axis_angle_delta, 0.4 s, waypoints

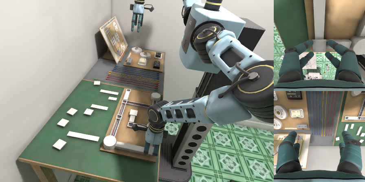R 390 -264 361, 0 0 -100, 0 100 0, 112, tips 19 -66 131, 19 66 131, -19 66 131, -19 -66 131. L 198 380 55, 0 0 -100, -2 -100 0, 35, tips 19 28 131, 19 -23 131, -19 -23 131, -19 24 131. Base. Camera 261 776 658, 6 -79 -62, -98 -15 10

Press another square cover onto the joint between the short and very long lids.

right position: 0.1 0.0 0.0
left position: 0.1 0.1 -0.1; gripper: 2.3; thumb: 0.0 -0.9 0.0; index: 0.0 0.4 0.0; middle: 0.0 0.4 0.0; ring: 0.0 -0.5 0.0
base: 0.0 0.0 0.0
